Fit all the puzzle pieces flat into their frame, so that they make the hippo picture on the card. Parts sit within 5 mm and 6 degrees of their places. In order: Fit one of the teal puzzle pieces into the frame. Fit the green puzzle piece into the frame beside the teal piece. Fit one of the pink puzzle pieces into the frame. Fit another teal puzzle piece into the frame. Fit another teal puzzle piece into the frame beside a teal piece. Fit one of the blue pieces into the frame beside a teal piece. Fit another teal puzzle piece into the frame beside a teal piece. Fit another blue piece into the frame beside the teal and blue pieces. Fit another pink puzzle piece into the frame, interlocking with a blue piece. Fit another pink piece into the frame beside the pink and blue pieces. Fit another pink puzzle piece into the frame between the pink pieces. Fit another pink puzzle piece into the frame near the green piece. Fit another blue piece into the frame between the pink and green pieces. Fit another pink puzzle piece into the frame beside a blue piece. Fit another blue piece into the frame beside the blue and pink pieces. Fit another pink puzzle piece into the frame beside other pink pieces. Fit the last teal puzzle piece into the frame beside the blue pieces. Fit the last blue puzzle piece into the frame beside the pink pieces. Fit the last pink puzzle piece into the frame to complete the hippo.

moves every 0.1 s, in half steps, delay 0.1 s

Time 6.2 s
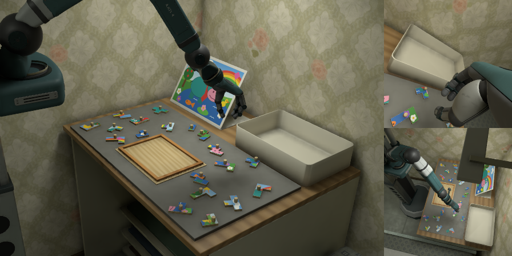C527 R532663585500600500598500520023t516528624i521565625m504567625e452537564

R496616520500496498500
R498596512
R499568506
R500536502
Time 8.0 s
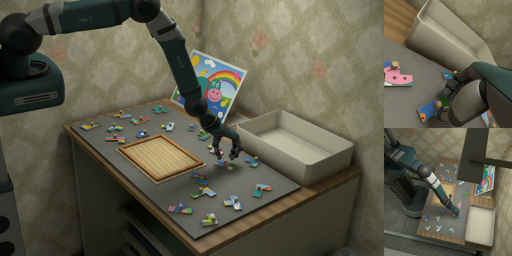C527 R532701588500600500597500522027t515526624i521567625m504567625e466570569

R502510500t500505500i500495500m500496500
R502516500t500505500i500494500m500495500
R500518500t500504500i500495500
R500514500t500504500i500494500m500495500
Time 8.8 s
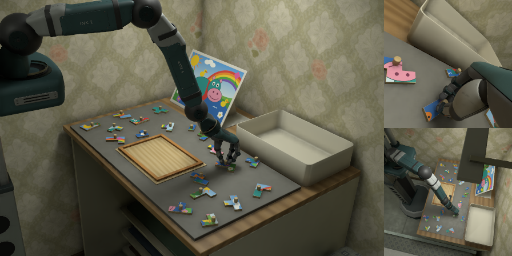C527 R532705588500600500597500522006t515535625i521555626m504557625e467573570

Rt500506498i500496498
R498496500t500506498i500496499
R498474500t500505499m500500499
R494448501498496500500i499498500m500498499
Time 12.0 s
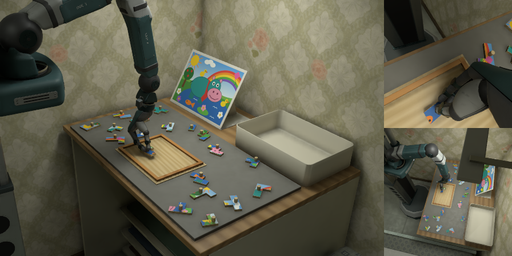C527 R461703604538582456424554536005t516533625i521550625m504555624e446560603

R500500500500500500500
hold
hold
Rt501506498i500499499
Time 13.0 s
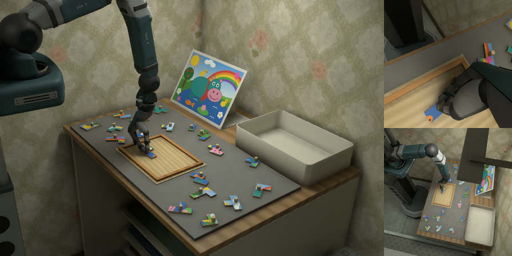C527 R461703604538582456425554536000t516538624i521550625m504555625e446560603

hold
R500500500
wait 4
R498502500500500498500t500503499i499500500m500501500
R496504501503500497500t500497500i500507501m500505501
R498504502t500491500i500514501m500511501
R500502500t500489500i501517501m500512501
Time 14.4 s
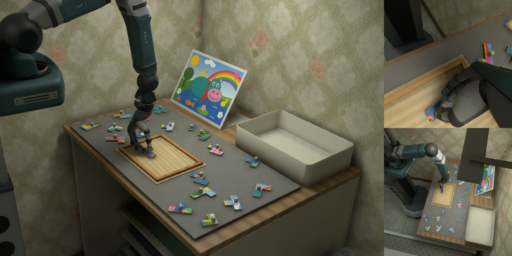C527 R460702604539582457426555538025t515526624i521567625m504564624e446559603

R500470500516542475500m500501500
R502482498525560467500m500496500
R502492498532568466500
R502496498537568469500
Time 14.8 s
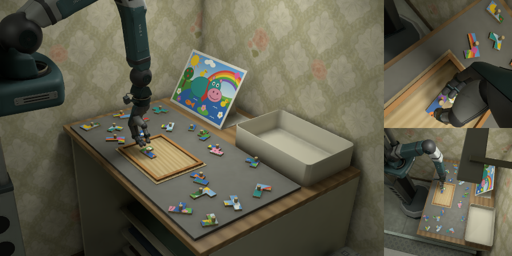C527 R461697604539580455451560563029t515526624i521567625m504571625e444551601

R502498498538570473500
R503498497541570480500
R505498497542570486500
R505498495545570491500
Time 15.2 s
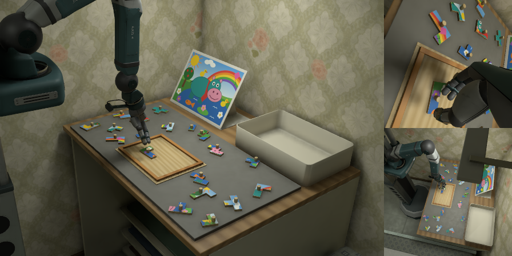C527 R461696603532586459505542591027t515526624i521567625m504568625e445550598

R505500495546570497500
R506500493544570503500
R506502491543570509500
R506506491540566513500
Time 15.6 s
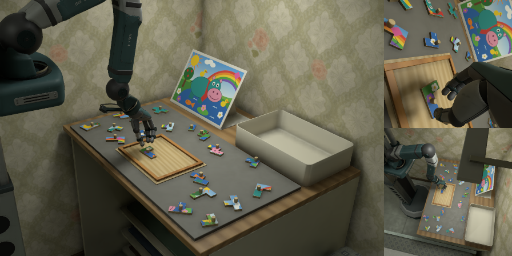C527 R462696603516596477555511583027t515526624i521567625m504568625e449554595

R506516493530550511500
R503522497521534508500
R502516498511518506500
hold
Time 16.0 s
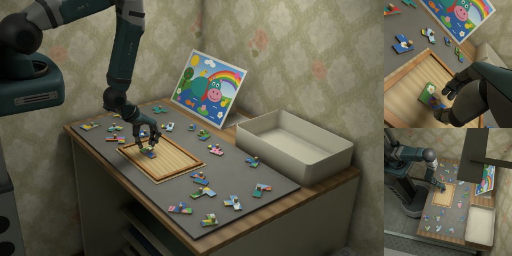C527 R462699603502600497582500557027t515526624i521567625m504568625e453560594

hold
hold
R503504505493486494500t500504500i500495500m500495500
R507510508486474489500
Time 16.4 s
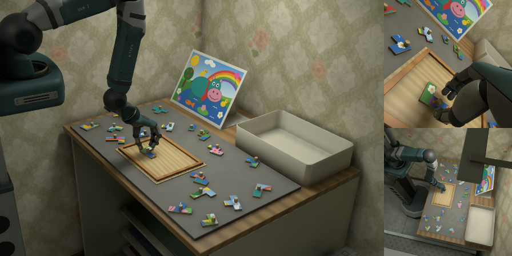C527 R462700603502600497583500556027t515526624i521567625m504568625e454560593

R505516507490480492500i500495500m500495500
R502518502497492497500t500504500i500495500m500495500
R502514500i500495500m500495500
R500510500t500503500i500495500m500495500
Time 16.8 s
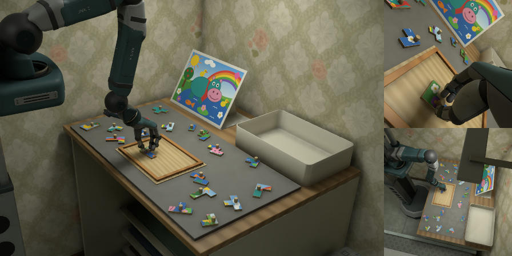C527 R463703604507599492576500565016t515531624i521561625m504561626e454563595

Rt500504500i500495500m500494500
Ri500495500m500494500
Rt500504500i500494500m500494500
Rt500501500i500498500m500499500
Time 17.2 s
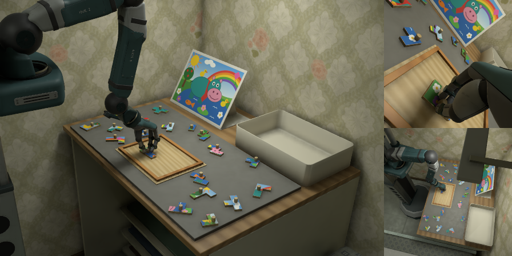C527 R463704604507599492576500565007t515533624i521556626m504554626e454565595

R500498498502502500500t500504499i500497498m500500499
R503494495510520508500i500498498
R506488491521540515500t500506498i500495498m500497499
R504490489527550516500
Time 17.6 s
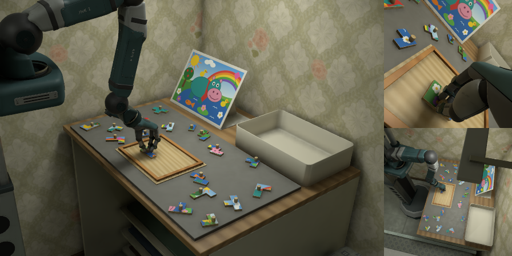C527 R463703603502600497582500557005t515534624i521555625m504554625e454564594

R504496489528548514500t501505499
R503502495517528508500
R500508502
R499510506
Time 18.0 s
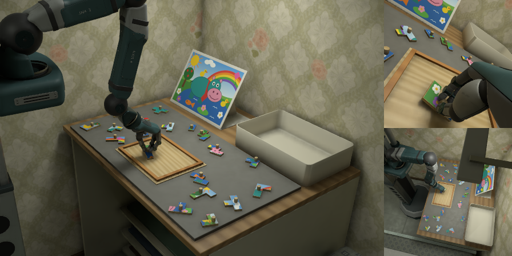C527 R464703602495599513594500533004t515534624i522554625m504552625e456564592

R499510506500498500500
R497508503
R498502502500498500500
R498492502495492497500
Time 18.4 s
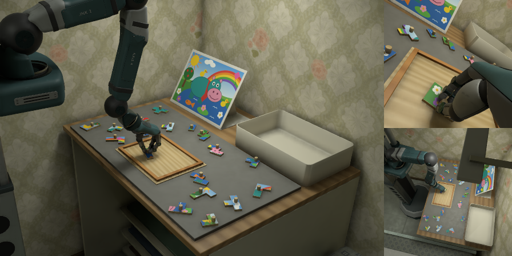C527 R463704603495599513594500534004t516535624i522554625m504552625e456566593

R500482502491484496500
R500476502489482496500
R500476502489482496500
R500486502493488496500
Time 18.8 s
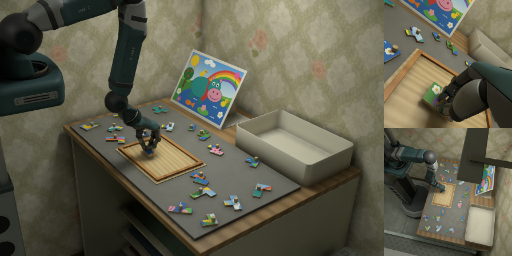C527 R463700603497600506590500544004t516534624i522554625m504552625e455562593

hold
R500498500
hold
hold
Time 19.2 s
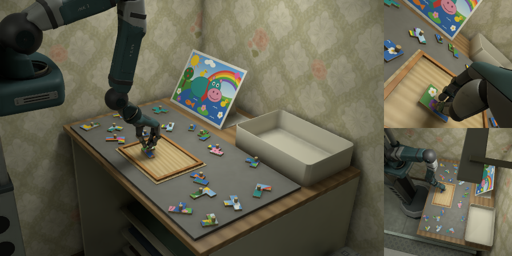C527 R463699604498600504588500547000t516538624i521551624m504551625e454560593

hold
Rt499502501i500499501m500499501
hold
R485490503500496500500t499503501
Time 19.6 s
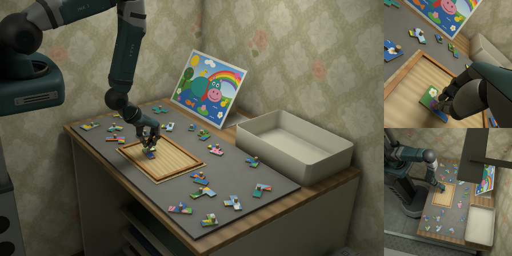C527 R463699604498600504588500547000t515539624i521551626m504550626e454560593

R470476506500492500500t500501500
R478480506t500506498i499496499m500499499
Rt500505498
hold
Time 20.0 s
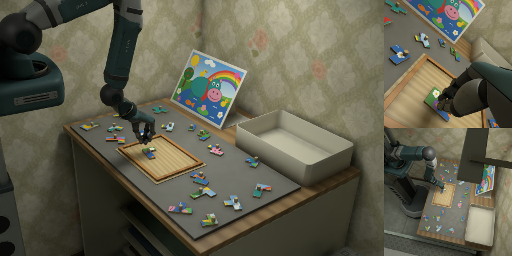C527 R459696604499600503587500550000t515540624i521551626m504550625e452557594

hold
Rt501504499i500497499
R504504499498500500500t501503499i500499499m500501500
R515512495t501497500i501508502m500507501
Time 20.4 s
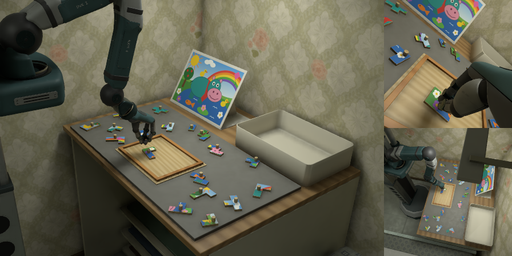C527 R459696604498600503587500550000t515540624i521550626m504550625e452557594

R520518494497498497500t500489500i500514500m500511500
R520518494497498497500t500487500i501517500m500513500
R515512495496498499500i500514500m500513500
Rt500494500i500508499
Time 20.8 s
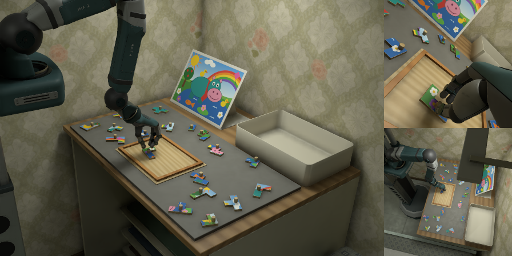C527 R463700603500600501586500551017t515530624i521563626m504561625e454560593

hold
Ri500500499m500501500
hold
R500502500t500506500i500496500m500495500
R500508500t500506500
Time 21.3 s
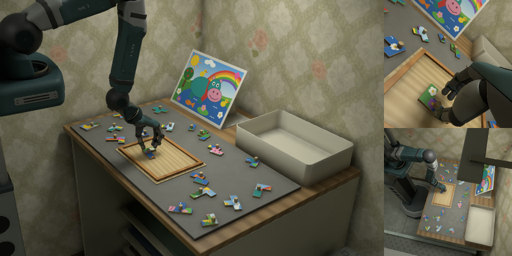C527 R464700603500600500586500551026t515526624i521568625m504568625e454560593

R502514502i500495500m500495500
R502518502t500505500i500495500m500495500
R500516500t500504500i500495500m500495500
R500512500t500504500i500495500m500495500
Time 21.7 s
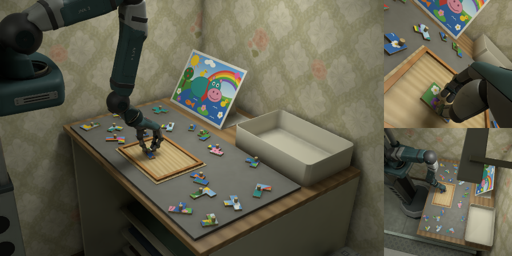C527 R464703603500600500586500551013t515533624i521562625m504561625e455563593

R500508500t500505500i500495500m500495500
Ri500495500m500495500
Rt500499500i500500499m500495500
Rt500502499i500498499m500499499
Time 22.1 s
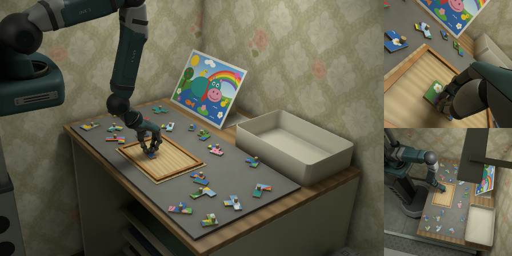C527 R464704603500600500586500551005t515536625i521557626m504556626e455565593

Rt501507498i500496499m500499499
R498490500t501507498i500497500m500501499
R496470499m500499499
R479458504500496500500t500504499
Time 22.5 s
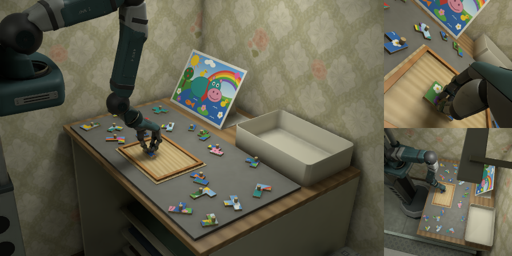C527 R464703603500600500586500551004t515537624i522557626m504556626e455564593

R450460512500488500500
R429474516498482500500
R425500517498480500500
R442518514500482500500
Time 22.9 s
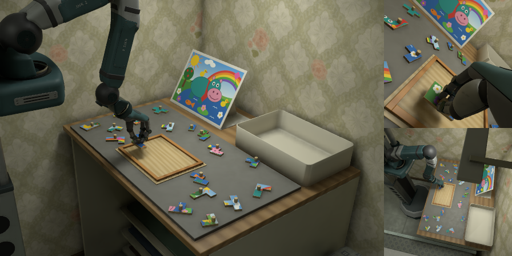C527 R451696606500600499579500561004t515537624i522557626m504556625e448558600

R470528508i499496498
R491524504
R500514502t501505499
Ri500497499
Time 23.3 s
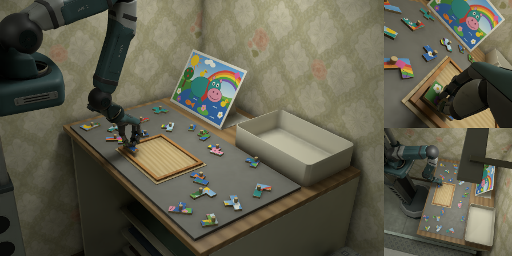C527 R447701607500600499577500564004t515537625i521557625m504556625e448563603

hold
hold
R498502500504504501500
R498506498505508503500
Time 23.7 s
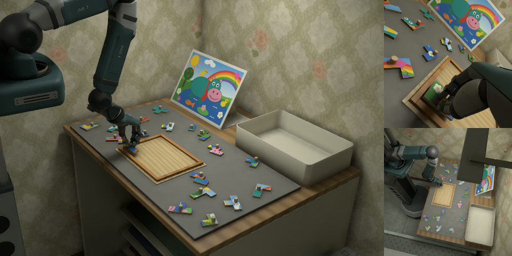C527 R447701607500600500577500564004t515537625i521557625m504556625e448564603

R500510498503506503500
R500512498
R496512499
R496510501500498500500
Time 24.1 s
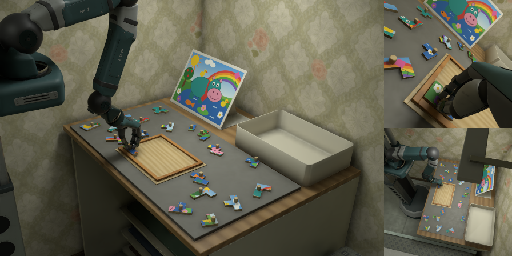C527 R446704607499600502579500561004t515537625i521557625m504556625e449567604

R498506502
R498504500
hold
hold
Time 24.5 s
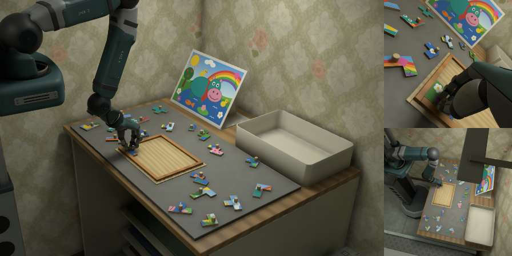C527 R446704607499600502579500562004t515538625i521557625m504556625e449568604

R498502500502500498500t500503499
R498502500503500497500t500501500i500499500m500499500
Rt500499500i500501500m500501500
R500500500t500496500i500503500m500503500
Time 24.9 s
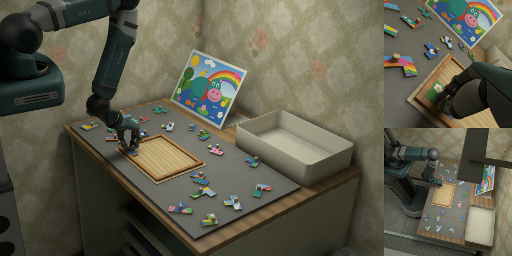C527 R446704607500600503579498562005t515537625i522558626m504556625e449570604

R500496500t500494500i500505500m500505500
R502490500t500487500i500512500m500511500
R513476507t500491500i500508500
R529466516498498498500m500506500
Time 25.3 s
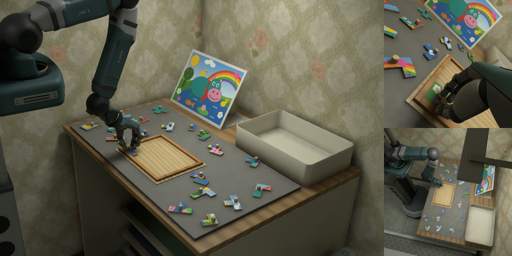C527 R446703607500600503579498562021t515529625i522565625m504564625e449568604

R562474536495494495500
R591488552493492494500
R604496561491492494500
R606498561491490494500
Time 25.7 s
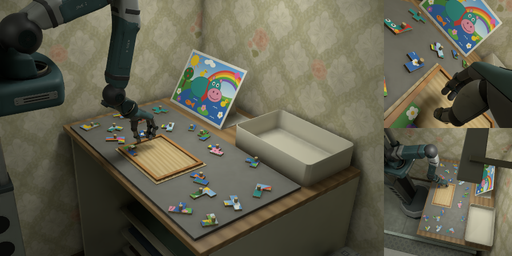C527 R462699616504600499576498565027t515526625i522568625m504568625e448559601

R606498559491490492500
R606498559493490492500
R604498559493490492500
R604498559493490492500
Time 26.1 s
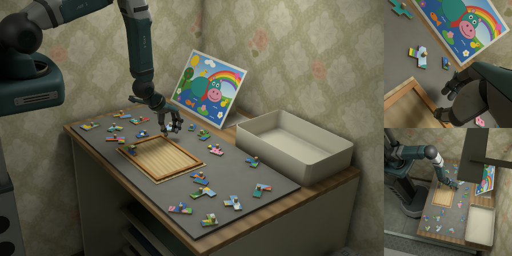C527 R485699629509599493571499571027t515526625i522568625m504568625e449559599

R602500558491490494500
R599502556493490494500
R577510543495492493500
R551516529497494495500
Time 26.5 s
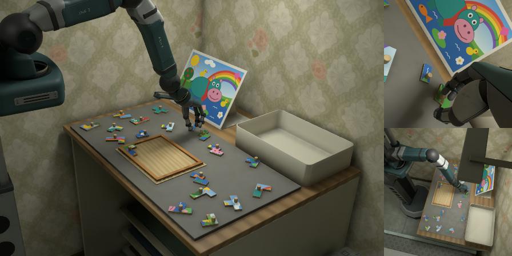C527 R507699641514598488565500576027t515526625i522568625m504568625e452566600

R524512513
hold
hold
hold
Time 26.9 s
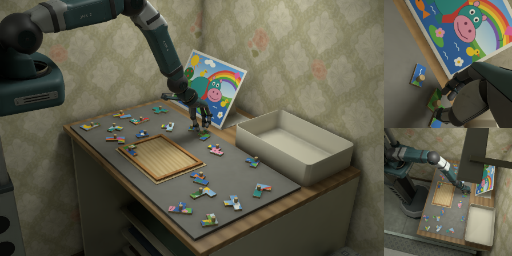C527 R512701644515598487563500577027t515526625i522568625m504568625e453572600

R502504502t500506500i500495500m500495500
R502510502
R502516500t500506500i500495500m500495500
R500520498t500505500i500495500m500495500
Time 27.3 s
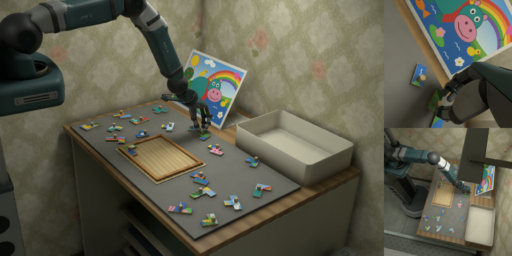C527 R512702644515598487563500577018t515530625i522564625m504563625e453573600

R500516500t500505500i500495500m500495500
R500508500t500505500i500495500m500495500
R498504500t500505500i500494500m500495500
Rt500505500i500494500m500495500
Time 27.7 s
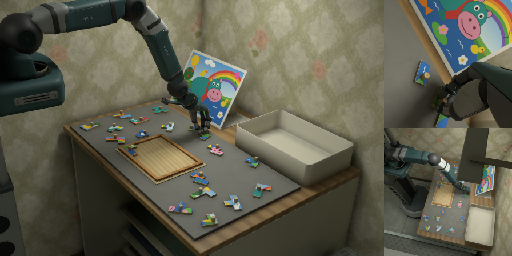C527 R512705644515598487563500577008t515535625i522558626m504558625e453576601

Rt500501500i499499500m500494500
Rt500503499i499497499m500499499
R500500498502504502500t501507498i499495498m500499499
R504494493512522511500
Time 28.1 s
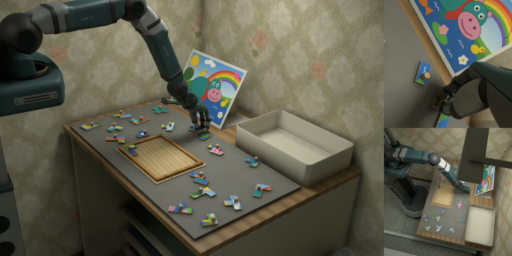C527 R512705644515598487564500577005t515536625i521557626m504555626e453576601

R508486490522544521500t501506498
R509484488528554524500
R507486485532554521500
R505490485535554518500
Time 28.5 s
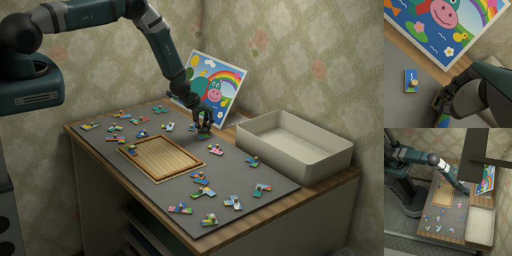C527 R513703643498600503585500552004t515537625i521556626m504555626e454574599

R503496484534550513500
R501504494521530508500
R499510504507510504500
R498512508
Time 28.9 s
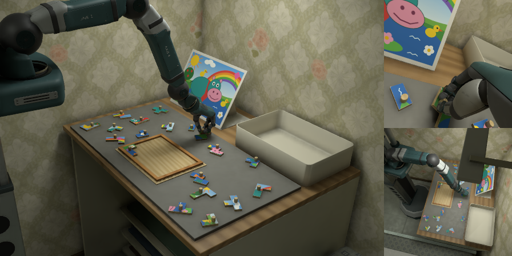C527 R513702642493597523597500526004t515537625i521556626m504555626e456574596

R498512508500498500500
R498510508
R498510508500498500500
R497508505
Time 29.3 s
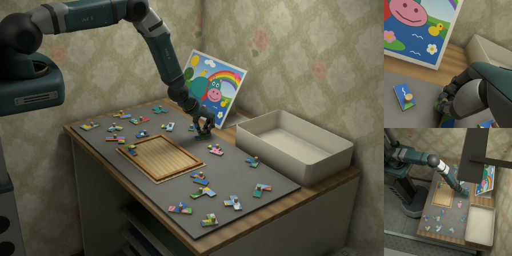C527 R513705643493597524597500526003t515537625i521556626m504555625e455576597

R498504502498498500500
R498492502495490497500
R499482504489484496500
R499476504487480495500
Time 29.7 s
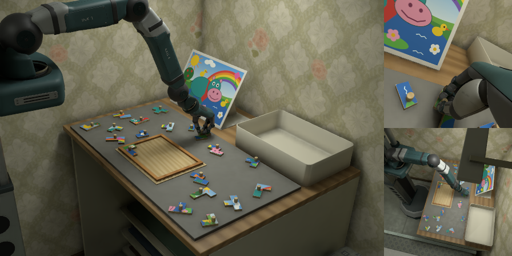C527 R513704644494598520595500531004t515537625i521556626m504555625e455576598

R499476504487480495500
R500484502490488498500t499505499
hold
R502498500500500500500
